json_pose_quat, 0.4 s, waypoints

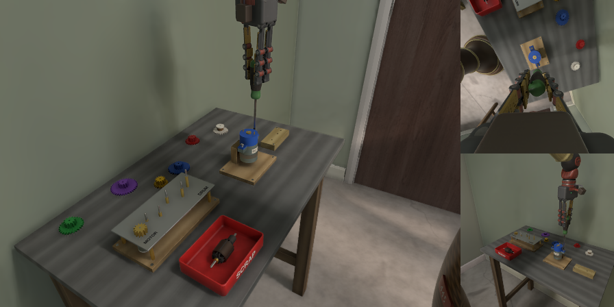R 618 -359 267, 0 1 -100, 84 -54 0, 32. Camera 440 419 550, 26 -80 -55, -96 -29 -3
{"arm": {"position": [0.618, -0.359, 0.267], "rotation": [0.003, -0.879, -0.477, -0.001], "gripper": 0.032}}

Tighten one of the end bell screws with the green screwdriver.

{"arm": {"position": [0.617, -0.359, 0.261], "rotation": [0.003, -0.790, -0.613, -0.002], "gripper": 0.000}}
